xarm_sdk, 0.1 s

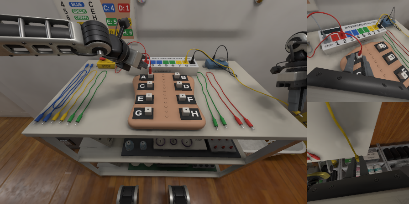R 375 -490 57, -58 -9 -81, 16 -99 0, 11. L 552 45 123, 63 -44 -64, -60 -80 -3, 20. Base. Head 0 46. Camera 121 0 346, 70 0 -72, 0 -100 0
right.set_servo_cartesian([374.8, -490.1, 57.4, -179.8, 36.1, 9.3])
right.set_gripper_position(83)
left.set_servo_cartesian([552.4, 44.7, 122.7, -177.1, -50.2, -38.9])
left.set_gripper_position(157)
base.move(0.0, 0.0, 0.0)
head.move(-0.1, 45.9)

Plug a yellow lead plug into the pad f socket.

right.set_servo_cartesian([376.4, -468.9, 91.2, -179.9, 28.4, 13.8])
right.set_gripper_position(4)
left.set_servo_cartesian([537.3, 73.3, 144.9, -163.7, -47.5, -54.0])
